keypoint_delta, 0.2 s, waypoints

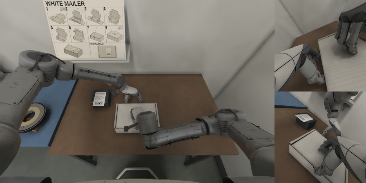R -13 662 294, -7 100 -6, -21 5 98, 58, tips 13 14 134, 25 89 136, 7 87 135, -12 89 131. L -25 699 445, 4 98 -21, -99 0 -17, 59, tips 12 -13 134, 25 -88 135, 7 -88 136, -12 -89 131. Base. Head 0 52. Camera 759, 0 79 62, 100 0 0

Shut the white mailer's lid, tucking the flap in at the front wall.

R503485501497501515502500484t502509500i500492500m500491500r500491500 L497485511514500502486500497t501492500i500509500m500509500r500509500 B500500500 E500500
